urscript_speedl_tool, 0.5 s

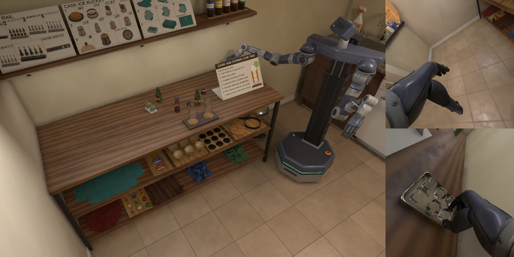R 313 1293 2298, -14 97 22, -93 -4 -37, 15, tips 15 25 124, 15 67 125, 6 44 71, -10 40 63, -21 40 56. L 1016 1265 1349, -3 100 3, 73 1 68, 96, tips 15 12 123, 21 -106 124, 4 -106 125, -13 -107 122, -28 -104 102. Base. Camera 1328, -2 67 74, 100 3 0

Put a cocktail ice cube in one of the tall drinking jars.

speedl(in_tool([-0.011, 0.003, -0.042, 0.00, 0.00, 0.00]), a=5) # right
rq_move(254) # right
set_thumb([0.000, 0.000, 0.000]) # right
set_index([0.000, 0.000, 0.000]) # right
set_middle([0.000, 0.000, -0.009]) # right
set_ring([0.000, 0.002, -0.008]) # right
set_little([-0.001, 0.001, -0.007]) # right
speedl(in_tool([0.000, 0.000, 0.000, 0.00, 0.00, 0.00]), a=5) # left
rq_move(0) # left
set_thumb([0.000, 0.000, 0.000]) # left
set_index([0.000, 0.000, 0.000]) # left
set_middle([0.000, 0.000, 0.000]) # left
set_ring([0.000, 0.000, 0.000]) # left
set_little([0.000, 0.000, 0.000]) # left
set_base([0.000, 0.000, 0.000])
